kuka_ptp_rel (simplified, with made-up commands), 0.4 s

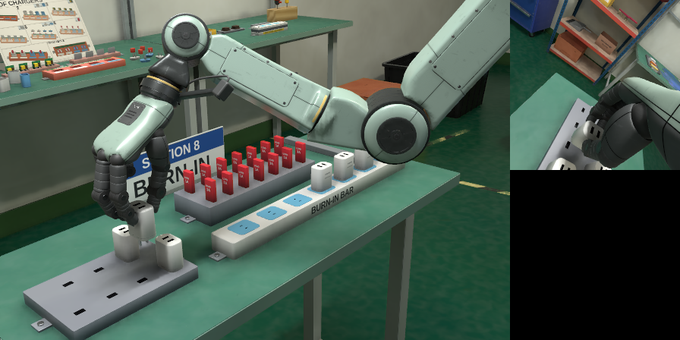R joints -18 31 88 27 -93 -42, 638 298 146, 0 0 -100, 37 93 0, 24, tips 20 35 148, 31 77 150, 8 78 149, -13 49 71. Torso joints 677. Camera 119 976 540, 40 -84 -38, -91 -42 -3

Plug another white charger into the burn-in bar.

PTP_REL {A1 3.95, A2 -9.97, A3 17.81, A4 -7.96, A5 -1.65, A6 15.73}
GRIP(8.9)
SET_ring({ring_x 0.0, ring_y 0.9, ring_z -2.0})
